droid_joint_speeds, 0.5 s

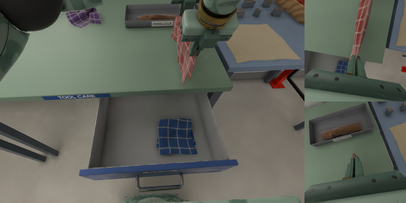R joints 120 13 -117 54 -104 69 26, 755 -151 1007, 53 -3 -85, -4 -100 2, 3. L joints 119 -14 -97 68 -120 100 51, 522 -144 1006, 34 0 -94, -2 -100 0, 3. Torso joints 248. Base. Head -3 56. Camera 177 -4 1269, 56 -3 -83, -5 -100 0

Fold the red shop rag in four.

[-0.11, -0.03, 0.01, -0.04, -0.02, -0.09, 0.02, 0.99, -0.09, 0.01, -0.06, 0.04, -0.05, -0.07, 0.10, 1.00, 0.000, 0.000, 0.000, 0.000, 0.00, 0.00]
